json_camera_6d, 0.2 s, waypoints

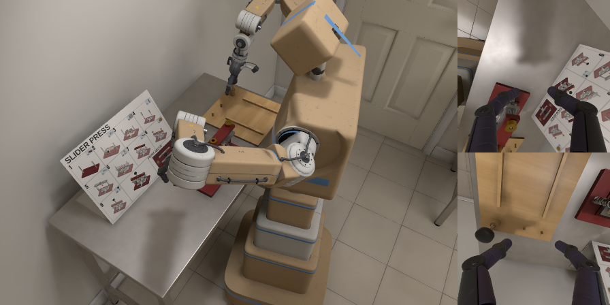R 10 -280 1605, -20 60 77, -32 70 -64, 73, tips 0 -45 146, 0 44 147. L -174 94 1262, -22 54 82, -97 -16 -16, 46, tips 0 32 146, 0 -31 147. Base. Camera 1200, 0 -65 -76
{"right": {"position": [0.010, -0.280, 1.605], "rotation": [0.924, 0.379, -0.053, -0.324, 0.701, -0.636], "gripper": 0.073, "thumb": [0.000, -0.045, 0.146], "index": [0.000, 0.044, 0.147]}, "left": {"position": [-0.174, 0.094, 1.262], "rotation": [-0.041, 0.830, -0.556, -0.974, -0.156, -0.161], "gripper": 0.046, "thumb": [0.000, 0.032, 0.146], "index": [0.000, -0.031, 0.147]}, "base": [0.000, 0.000, 0.000]}

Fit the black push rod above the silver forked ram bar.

{"right": {"position": [0.016, -0.317, 1.640], "rotation": [0.909, 0.416, 0.002, -0.323, 0.710, -0.626], "gripper": 0.074, "thumb": [0.000, -0.046, 0.146], "index": [0.000, 0.045, 0.147]}, "left": {"position": [-0.193, 0.127, 1.240], "rotation": [0.345, 0.832, -0.434, -0.897, 0.156, -0.414], "gripper": 0.047, "thumb": [0.000, 0.032, 0.146], "index": [0.000, -0.032, 0.147]}, "base": [0.000, 0.000, 0.000]}
